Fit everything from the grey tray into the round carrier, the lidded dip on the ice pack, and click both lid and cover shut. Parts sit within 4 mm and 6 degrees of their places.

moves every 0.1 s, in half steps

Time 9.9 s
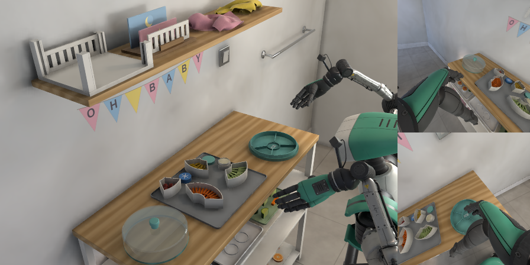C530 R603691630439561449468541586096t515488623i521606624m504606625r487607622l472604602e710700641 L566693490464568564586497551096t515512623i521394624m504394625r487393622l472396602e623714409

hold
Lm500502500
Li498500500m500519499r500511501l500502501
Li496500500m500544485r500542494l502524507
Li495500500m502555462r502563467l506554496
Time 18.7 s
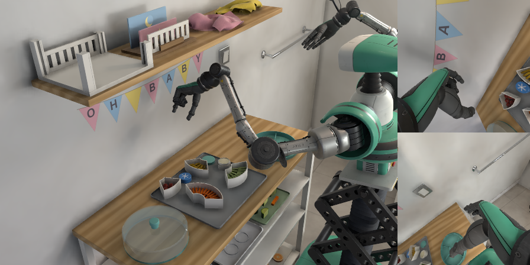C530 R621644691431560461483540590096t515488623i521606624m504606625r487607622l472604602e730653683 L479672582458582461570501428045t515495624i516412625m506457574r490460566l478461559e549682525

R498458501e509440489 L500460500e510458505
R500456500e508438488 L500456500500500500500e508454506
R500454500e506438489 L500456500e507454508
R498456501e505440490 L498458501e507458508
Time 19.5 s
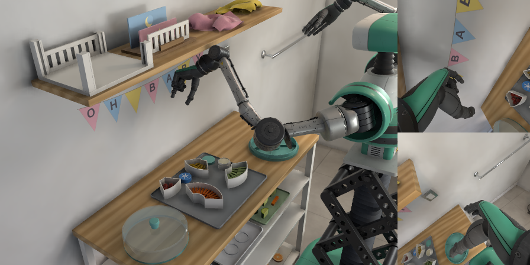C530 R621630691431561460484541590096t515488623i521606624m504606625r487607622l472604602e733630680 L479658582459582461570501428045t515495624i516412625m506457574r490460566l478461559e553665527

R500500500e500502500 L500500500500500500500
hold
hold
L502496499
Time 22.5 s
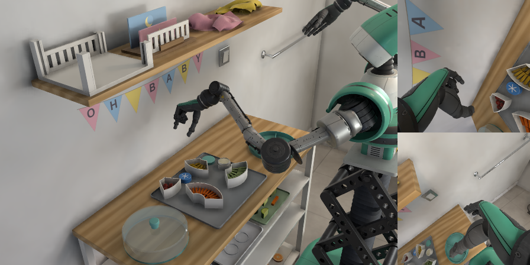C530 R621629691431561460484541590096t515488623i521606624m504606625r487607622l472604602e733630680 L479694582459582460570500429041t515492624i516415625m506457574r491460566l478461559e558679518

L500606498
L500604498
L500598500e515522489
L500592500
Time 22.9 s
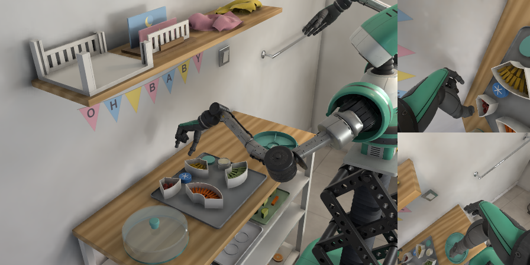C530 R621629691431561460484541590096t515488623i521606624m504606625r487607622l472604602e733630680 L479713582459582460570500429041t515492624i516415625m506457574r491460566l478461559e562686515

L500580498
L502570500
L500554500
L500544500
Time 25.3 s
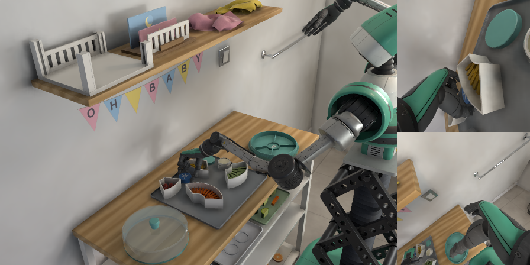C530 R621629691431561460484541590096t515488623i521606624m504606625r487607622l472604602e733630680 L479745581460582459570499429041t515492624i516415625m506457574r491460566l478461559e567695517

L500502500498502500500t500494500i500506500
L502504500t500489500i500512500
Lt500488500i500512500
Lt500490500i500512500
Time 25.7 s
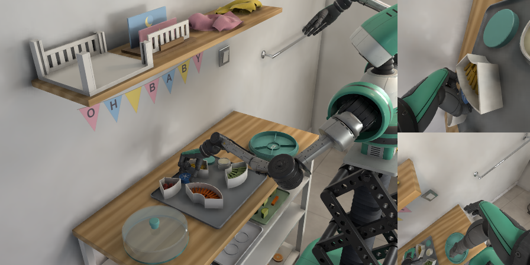C530 R621629691431561460484541590096t515488623i521606624m504606625r487607622l472604602e733630680 L479746581459582459570499428029t515484625i515424626m506457574r491460566l478461559e567695517

L500500500t500499500i500502500
Lt501493499i501509498m500500498r499500498l501499498
Lt501486498i501515497m500500497r500500497
Lt501484497i501516497m500500497l501499497
Lt502481497i502518497m500500497r500500497
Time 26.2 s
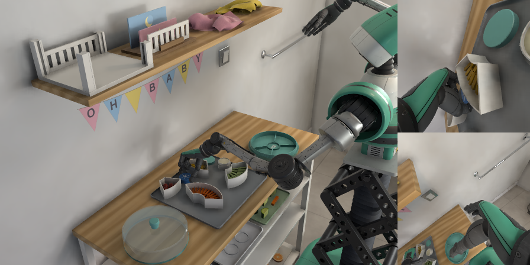C530 R621629691431561460484541590096t515488623i521606624m504606625r487607622l472604602e733630680 L479746581459582459570499428028t515484624i515425625m506457571r490460564l479460557e567695517

L500498500m500500497r500500497l500500498
L500490500t501482497i502518496m500500497l500500498
L500478500m500500497r500500497l500500498
L500456500
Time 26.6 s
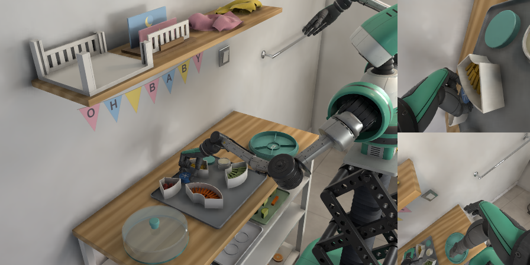C530 R621629691431561460484541590096t515488623i521606624m504606625r487607622l472604602e733630680 L479744581459582459570499428028t515484624i515426625m506457568r490460560l479460554e567695517

L504440502m500500497r500499497l500499498
L521426510500504500500
L542426523500510500500
L576446540500524500500m500499498r499499498l500499498e499482470
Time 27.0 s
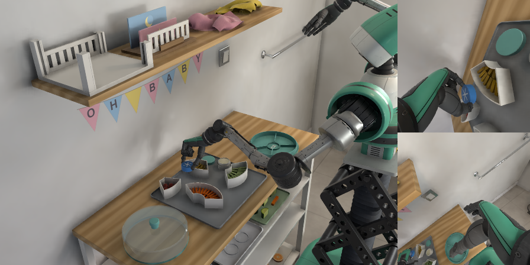C530 R621629691431561460484541590096t515488623i521606624m504606625r487607622l472604602e733630680 L483730584458582461567499426028t515484625i515426625m506457565r491459558l479459553e565691514

L601472554500538500500e507486461
L615492559498548500500
L615498561500554500500m500499499r500498499
L615502559500556500500
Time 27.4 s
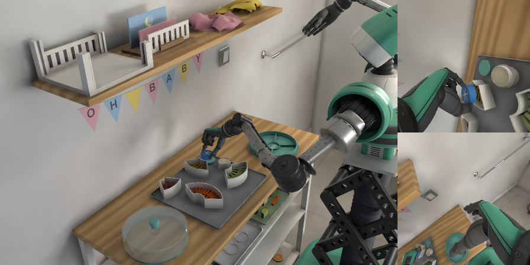C530 R621629691431561460484541590096t515488623i521606624m504606625r487607622l472604602e733630680 L502727594448581473546499411028t515484625i515426625m506456563r490458556l478458551e567689506

L613502559500556498500
L614500561500556498500
L612500561502556498500
L612500561502556500500
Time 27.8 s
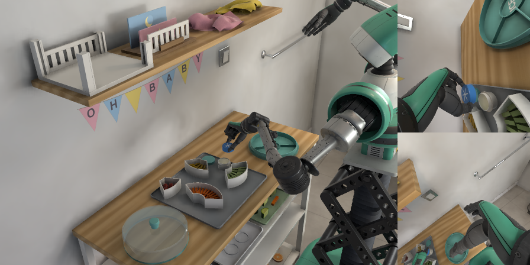C530 R621629691431561460484541590096t515488623i521606624m504606625r487607622l472604602e733630680 L528727609442581498503499400029t515484625i515426625m506455563r490457556l478458551e568688503

L612500561502556500500
L612500561500556498500
L609500559500556498500
L607500559502554500500
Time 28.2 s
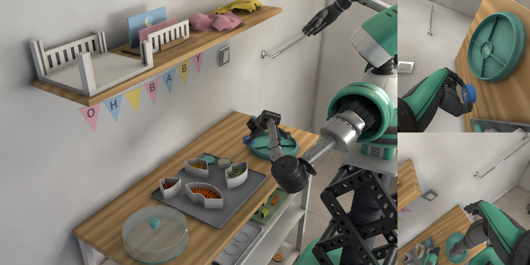C530 R621629691431561460484541590096t515488623i521606624m504606625r487607622l472604602e733630680 L551727622446582520464499407029t515484625i515426625m506455563r490457556l478458551e567690508

L603502558502552500500
L593506554500548498500
L582514547500540498500
L567528538500528498500
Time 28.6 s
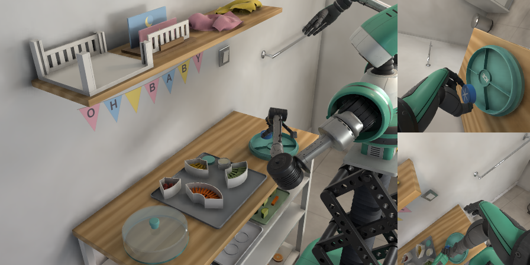C530 R621629691431561460484540590096t515488623i521606624m504606625r487607622l472604602e733630680 L569728633455582535437499422029t515484625i515426625m506455563r490457556l478458551e566694517

L551538530502518500500
L530544518
L513542507500504500500
L504532502
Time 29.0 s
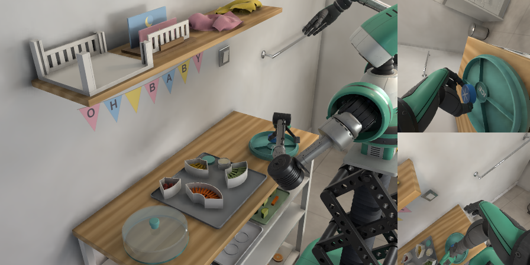C530 R621629691431561460484541590096t515488623i521606624m504606625r487607622l472604602e733630680 L578737639459582541429499430029t515484625i515426625m506455563r490457556l478458551e568699521

L500520500t500482496
L500510500
hold
hold
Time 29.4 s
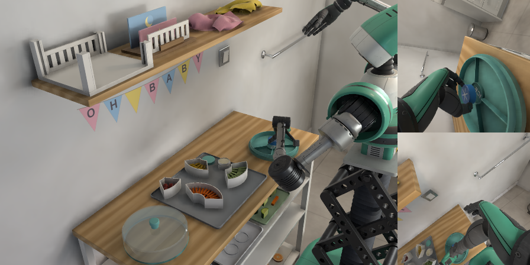C530 R621629691431561460484541590096t515488623i521606624m504606625r487607622l472604602e733630680 L579740639459582541429499430029t514484624i515426625m506455563r490457556l478458551e569700521

hold
hold
L500504500
L502510502498500498500
L502518502
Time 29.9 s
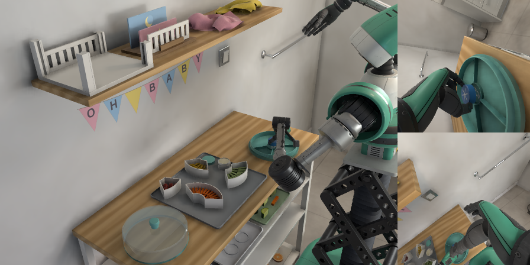C530 R621629691431561460484541590096t515488623i521606624m504606625r487607622l472604602e733630680 L579741639460582540429499430029t514484624i515426625m506455563r490457556l478458551e569700521

L502524502
L500524500
L500516500
hold
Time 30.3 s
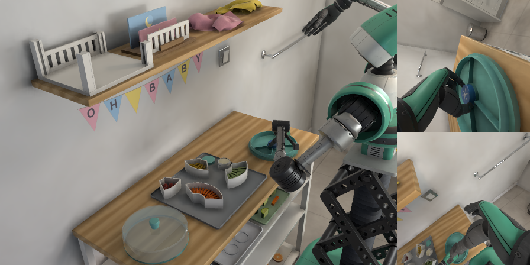C530 R621629691431561460484541590096t515488623i521606624m504606625r487607622l472604602e733630680 L579745639460583540429499430029t514484624i515426625m506455563r490457556l478458551e570701522

L500502498
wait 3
Lt500491499i501509499
L500498500t500499500i500501500
Lt500501500i500499500
L500496500t500501500i500499500
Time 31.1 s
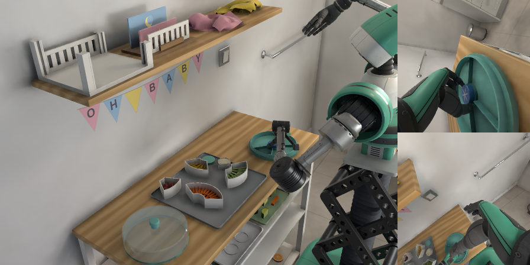C530 R621629691431561460484541590096t515488623i521606624m504606625r487607622l472604602e733630680 L579746639460583540429499430031t514486624i515424626m506455563r490457556l478458551e570701522

L500488500t500502500i500498500
L500474500t500503500i500498500
L498454498t500508500i500491500m500501504r500502504l500501503
L489438491500496500500t500512500i500486500m500502507r500501503
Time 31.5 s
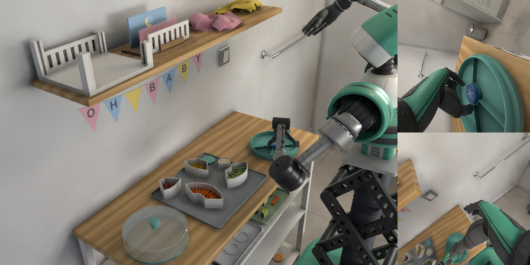C530 R621629691431561460484541590096t515488623i521606624m504606625r487607622l472604602e733630680 L579742639460582540429499430034t514488624i515422626m506455563r490457556l478458551e569700522

L462434473500488500500t501512500i501485500m500502507r500502507l501502506
L434440455500478500500m500500507r500500504l500501503
L407462440500464500500t501503500i500496500r500500504l500500503
L392482431502454502500m500500503r500500502l500500502
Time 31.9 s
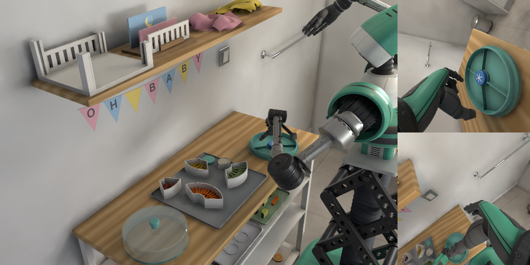C530 R621629691431561460483541590096t515488623i521606624m504606625r487607622l472604602e733630680 L566729630454582534440499420055t515501624i515406626m506456572r490458563l478460556e566693513

L385496425502448502500m500500502r500500502
L385500425500446502500
L384502428500444502500r500501501l501500501
L383500428500444502500r500501501
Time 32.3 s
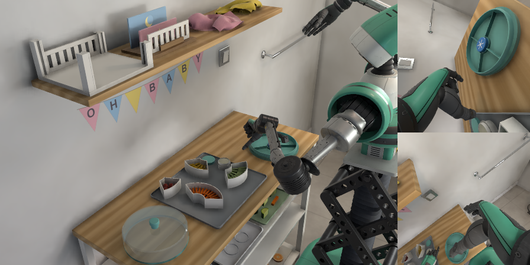C530 R621629691431561460483541590096t515488623i521606624m504606625r487607622l472604602e733630680 L542728614444581515474500403055t515501624i515406626m506456574r490459565l478460558e569687501

L383500428500446502500r500501501e506476473
L382500428498446502500l500501501
L382500428498446504500r500500501
L383502428500446504500
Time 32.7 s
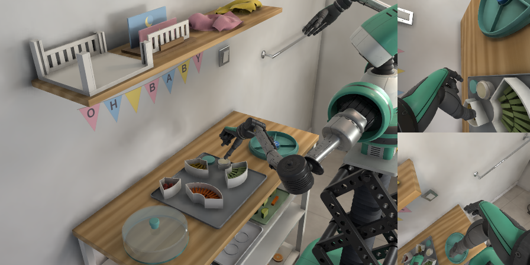C530 R621629691431561460484540590096t515488623i521606624m504606625r487607622l472604602e733630680 L517728598441581492513500401055t515501624i515406626m506456574r490460566l479461559e570683497

L382500428500446502500
L382500428498446502500
L382500430498446502500
L384502432498448502500
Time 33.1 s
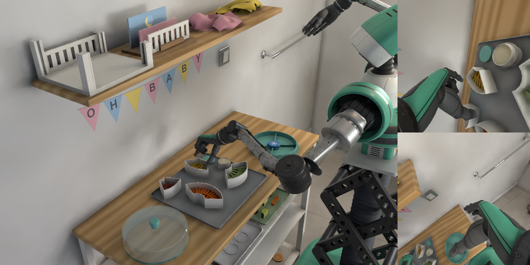C530 R621629691431561460484540590096t515488623i521606624m504606625r487607622l472604602e733630680 L493728582448580470550500413055t515501624i515406626m506456574r490460566l479461560e568685501

L392502435498452502500
L403502440498458502500
L415504449498470502500
L428508458498480502500
